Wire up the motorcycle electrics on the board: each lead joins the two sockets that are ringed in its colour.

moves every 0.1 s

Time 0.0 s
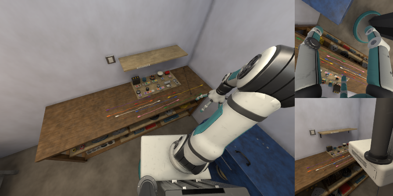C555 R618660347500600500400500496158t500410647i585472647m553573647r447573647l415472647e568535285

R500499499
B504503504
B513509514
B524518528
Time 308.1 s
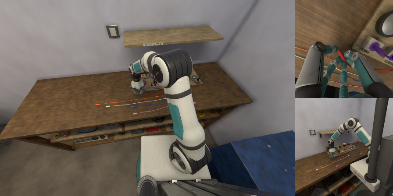C555 R482670384503600499595497470028t500463646i512497649m508512647r491512647l489496649e521550310

hold
hold
Rt500504500i495501497l504502497
Rt500504502i493501496m499500500l507504496
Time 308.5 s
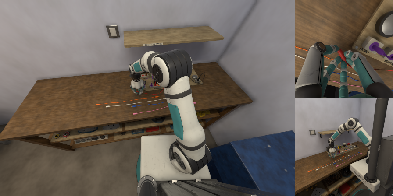C555 R481670384503600499595497470027t500465646i512497649m509511646r491512647l489496648e521550310

Ri492501496m499500501
Rt500504502m498499500
Rt500504502i491500496l508502496
Rt500504502i491499496m499499500l508501496
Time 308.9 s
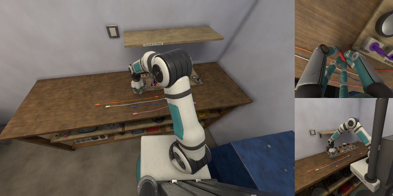C555 R481670384503600499595497470024t500468650i512497649m508512647r492512647l488498648e521550310

Rt500504501m500499499l509499495
hold
Rt500515495i494501497m501500500l506500498
Rt500515494i492501496l507499497
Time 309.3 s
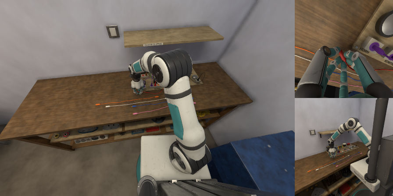C555 R481670384503600499595497470022t500471650i512497649m508511647r492512647l489497648e521550310

Rt500516493
Rt500515492i491499496l509498496
Ri491498496
Rt500501500i496500498m499498499r501498499l504500498
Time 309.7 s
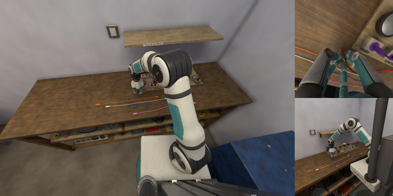C555 R481670384503600499595497470011t500489643i512497649m508512647r492512647l489497648e521550310

R501497499t500492503m497496499r503495499
R501494499m497495499r504495499
R501491499t500495503m497495500
R501490499t500503499i488503494m496494496r505494495l511504494
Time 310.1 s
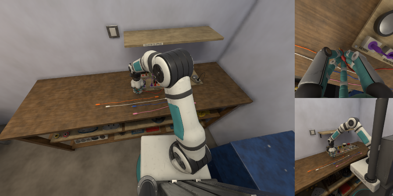C555 R481668384502600499595497470012t500481646i512496649m507509648r493509648l488496649e521549309

R501488499t500511495i479507487m490487489r510487489l520507487
R501486500t500517490i471510478m486481481r514480481l528510479
R501485500i470510477m486481482r514481482l529510478
R501485499t500513492r514482483
